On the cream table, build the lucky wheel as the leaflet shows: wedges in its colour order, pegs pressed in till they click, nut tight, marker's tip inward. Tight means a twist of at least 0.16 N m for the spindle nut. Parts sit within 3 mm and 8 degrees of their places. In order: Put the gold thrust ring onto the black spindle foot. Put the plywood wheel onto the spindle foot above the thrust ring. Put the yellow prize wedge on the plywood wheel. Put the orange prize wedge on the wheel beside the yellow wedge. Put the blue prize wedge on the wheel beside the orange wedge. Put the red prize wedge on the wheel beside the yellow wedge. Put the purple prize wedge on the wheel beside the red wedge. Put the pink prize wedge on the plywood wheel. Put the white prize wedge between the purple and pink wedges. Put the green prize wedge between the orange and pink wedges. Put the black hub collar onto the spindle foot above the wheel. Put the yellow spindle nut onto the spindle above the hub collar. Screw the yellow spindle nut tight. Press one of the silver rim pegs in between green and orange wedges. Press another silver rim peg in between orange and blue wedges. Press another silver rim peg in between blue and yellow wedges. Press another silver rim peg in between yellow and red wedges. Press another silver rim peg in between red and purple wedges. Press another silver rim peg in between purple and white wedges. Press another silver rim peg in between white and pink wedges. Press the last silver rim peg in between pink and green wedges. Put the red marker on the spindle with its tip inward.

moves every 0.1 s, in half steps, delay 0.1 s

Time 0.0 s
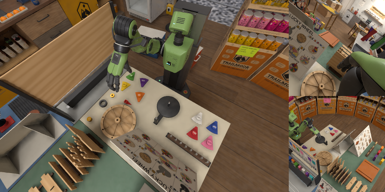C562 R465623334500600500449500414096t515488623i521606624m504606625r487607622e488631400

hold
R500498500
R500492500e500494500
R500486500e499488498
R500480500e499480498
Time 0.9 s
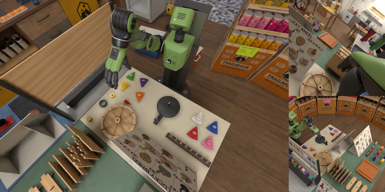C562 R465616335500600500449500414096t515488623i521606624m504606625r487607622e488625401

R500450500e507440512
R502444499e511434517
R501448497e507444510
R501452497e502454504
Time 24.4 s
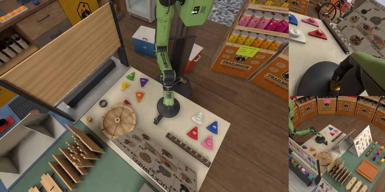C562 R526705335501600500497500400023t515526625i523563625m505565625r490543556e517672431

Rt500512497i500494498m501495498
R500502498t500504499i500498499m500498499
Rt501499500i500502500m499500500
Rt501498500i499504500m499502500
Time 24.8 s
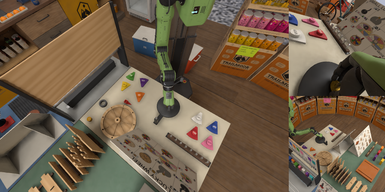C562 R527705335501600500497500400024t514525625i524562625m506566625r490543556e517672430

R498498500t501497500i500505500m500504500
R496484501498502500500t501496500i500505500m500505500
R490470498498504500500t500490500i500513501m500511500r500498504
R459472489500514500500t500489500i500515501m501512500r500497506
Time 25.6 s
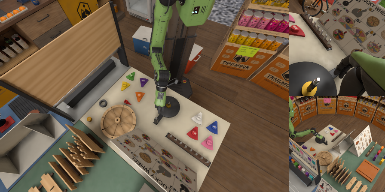C562 R510699331500600499477499403055t515511625i524581626m506581625r490540565e507670426

R398496470500536502500
R396496472500536502500
R396494470500536502500
R396496470500534502500
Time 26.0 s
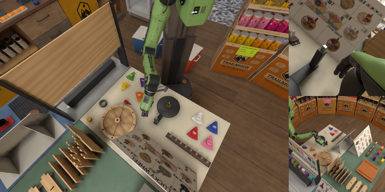C562 R488699324499600499451499413055t515511625i524582626m506582625r490540566e494665420

R398496472500534502500
R398494472500534502500
R396494472500532500500
R396496472500532500500
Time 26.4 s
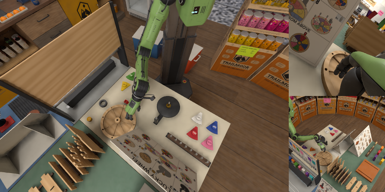C562 R466698318499600500431499428055t515511625i524582626m506582625r490540566e485658411

R400496472500528500500
R413494477500522500500
R426494482500518500500
R447496489500512500500
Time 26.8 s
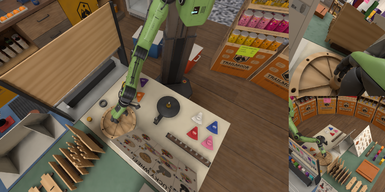C562 R446697312500600501418500443055t515511625i524582626m506582625r490540566e481649401

R468496495498506500500
R486498499
hold
R500498502500500500500
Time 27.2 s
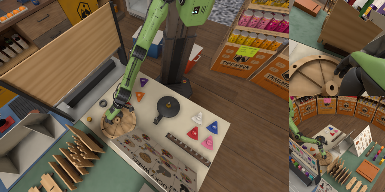C562 R440697311500600500416500446055t515511625i524582626m506582625r490540566e479645397

hold
R500502500t500504500i500496500m500496500
R500510500500498500500t500505500i500495500m500495500
R502520498500496500500i500495500m500495500
R502528500500494500500t500504500i500494500m500495500
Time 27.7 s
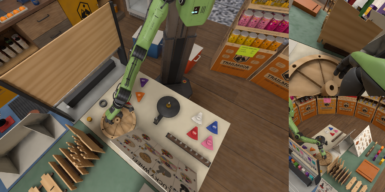C562 R440698311500600500416500446049t515514625i524578626m506579625r490540566e479645397

R502528500500494500500t500504500i500493500m500495500
R500526500500496500500t500504500i500493500m500495500
R500518500500496500500t500505500i500493500m500495500
R500508500t500505500i500493500m500495500
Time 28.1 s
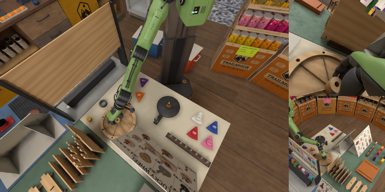C562 R440704311500600500418500443037t515519625i524571626m506573625r490540566e480646396

Rt500505500i500498500m500495500
Rt500506500i500499499m500495500
Rt501507498i499493498m500497498
Rt502519494i498486496m500491496r500501498
Rt502525492i498483496m499488495r500500497
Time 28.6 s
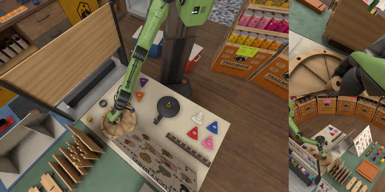C562 R440705311500600500419500442029t515524625i524567626m506568626r490540566e481646396

Rr500500497
R500496500r500500497
R500482500500502500500t503525492m500489496r500500497
R500460500500506502500i497487495r500500497
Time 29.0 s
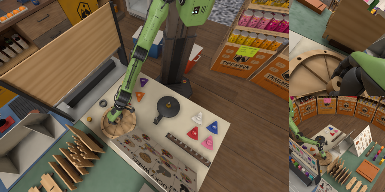C562 R440705311500600500419500442026t514525624i525564626m505567625r490540562e481646396

R502428500500508502500t504528490i497485494m500487495r500500497
R504404501500510502500t504531489i497483494m500486494r500501497
R504392501500512502500t504534486i497482493m500484493
R502388500500512502500t504534487r500501498
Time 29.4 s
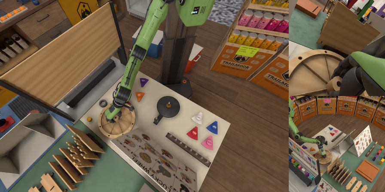C562 R440692311499600500415499447025t515525624i525564626m506567625r490541558e478645397

R502388500500510502500i496482493r500501499
R506390501500508500500
R514398509502506500500
R527414518
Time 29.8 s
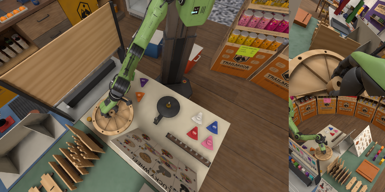C562 R441669311498600500411498454025t515526624i525564625m506567625r490542556e475640395

R554456534502496502500
R579498550501488504500
R593520555502482502500
R595520551502476502500
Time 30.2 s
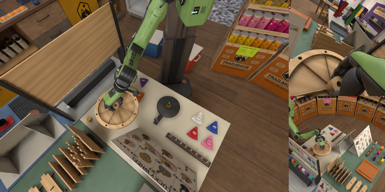C562 R452659318496600500413496451025t515526624i525564625m506567625r490542556e475643398

R599520544502470500500
R600522540500466500500
R599522533500464498500
R596520529502462498500
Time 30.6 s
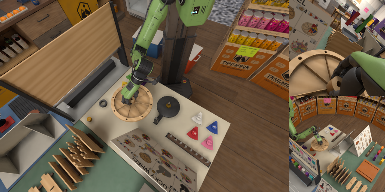C562 R472664328494600499425495434025t515526624i525564625m506567625r490542556e479653408

R593518524503462497500
R590518521501462496500
R588516517501462496500
R587516514501464496500
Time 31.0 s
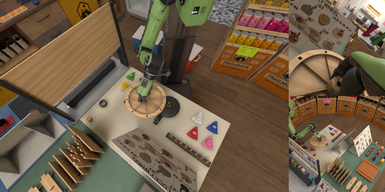C562 R491668333496600499446497416025t515526624i525564625m506567625r490542556e488661414

R585516512501464496500
R586516508500462498500
R587518506503462497500
R583522503503464497500
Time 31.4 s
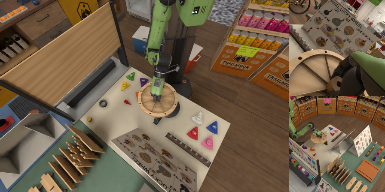C562 R509672336498600499472498404025t515526624i525564625m506567625r490542556e502667418

R571534501501470496500
R555542501500478498500
R532538503502486498500
R514526501
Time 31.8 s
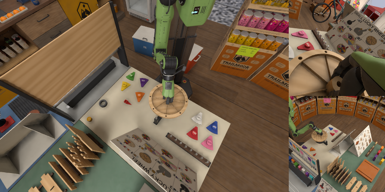C562 R524679336500600500494500400025t515526624i525564625m506567625r490542556e515670422

R504514501
hold
hold
hold
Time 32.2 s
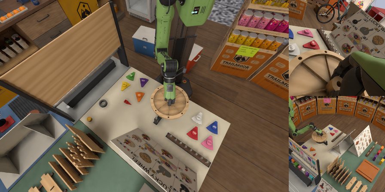C562 R526683336500600501496501400025t515526624i525564625m506567625r490542556e516671423

R502504498500498500500
R505514497500496502500
R504516499
R502514500t505534486i496481493r500501499
R500514500
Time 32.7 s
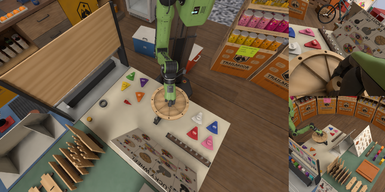C562 R526686336500600500498500400025t515526624i525564625m506567625r490542556e517671424

R500512500
hold
hold
R502498500
